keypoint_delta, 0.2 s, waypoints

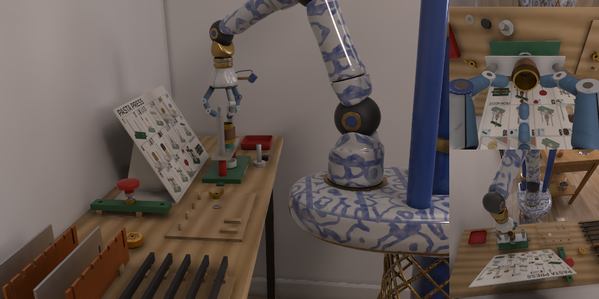R -12 288 1341, -1 100 0, -65 0 -76, 54, tips 0 -35 136, 30 18 136, -30 17 136. Base. Camera 1273, -1 29 96, 100 5 0

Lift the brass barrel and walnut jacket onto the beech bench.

R499508498496500497502500504t500500500i500500500m500500500 B500500500
